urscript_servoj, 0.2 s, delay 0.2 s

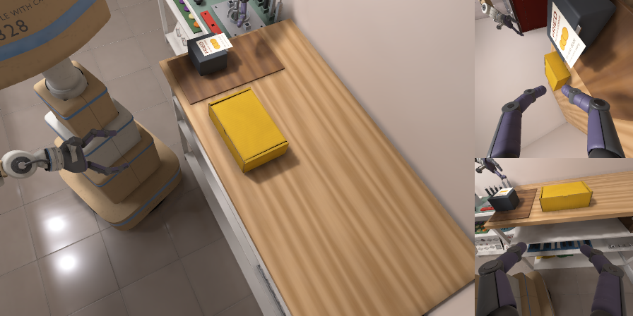R joints 35 45 -55 110 -36 -5 150, 391 -68 126, 29 83 -48, 90 -40 -14, 89, tips 0 -53 146, 0 52 147. L joints 6 82 -50 52 14 85 48, 315 545 154, 49 -80 -36, 4 43 -90, 24, tips 0 21 146, 0 -20 147. Torso joints 585. Base. Camera 883 -195 936, -25 37 -90, 76 65 6
servoj([0.6144, 0.7781, -0.9570, 1.9119, -0.6346, -0.0898, 2.6158]) # right
rq_move(76) # right
set_thumb([0.000, -0.053, 0.146]) # right
set_index([0.000, 0.052, 0.147]) # right
servoj([0.1100, 1.4270, -0.8798, 0.9057, 0.2358, 1.4797, 0.8359]) # left
rq_move(206) # left
set_thumb([0.000, 0.021, 0.146]) # left
set_index([0.000, -0.020, 0.147]) # left
set_torso([0.585])
set_base([0.000, 0.000, 0.0000])

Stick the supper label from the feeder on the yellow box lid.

servoj([0.6132, 0.7791, -0.9568, 1.9140, -0.6338, -0.0902, 2.6156]) # right
rq_move(75) # right
set_index([0.000, 0.052, 0.146]) # right
servoj([0.5154, 1.3426, -1.3129, 0.7012, 0.3088, 1.5819, 0.6976]) # left
rq_move(207) # left
set_thumb([0.000, 0.020, 0.146]) # left
set_base([0.000, 0.000, -0.0001])
